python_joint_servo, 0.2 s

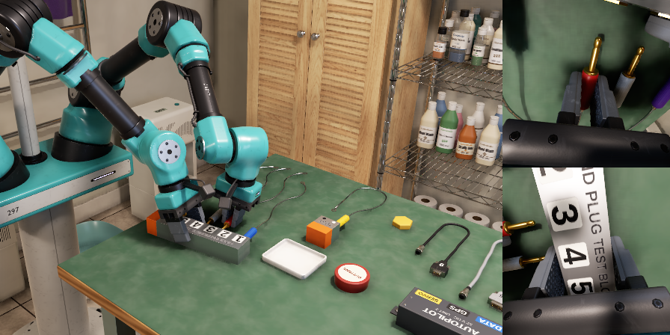R joints -21 49 106 -61 24 62, 684 -12 28, 33 7 -94, 21 -98 0, 52. L joints -14 55 78 -15 59 -51, 707 102 17, -14 -8 -99, -96 -24 16, 14. Camera 1470 -717 694, -59 68 -44, 75 66 2
right.servo_j([-0.363, 0.848, 1.847, -1.072, 0.418, 1.082])
right.gripper.move(0.052)
left.servo_j([-0.241, 0.967, 1.364, -0.258, 1.029, -0.897])
left.gripper.move(0.014)

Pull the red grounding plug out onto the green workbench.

right.servo_j([-0.362, 0.848, 1.847, -1.075, 0.419, 1.087])
right.gripper.move(0.042)
left.servo_j([-0.243, 0.967, 1.372, -0.272, 1.018, -0.892])
left.gripper.move(0.000)
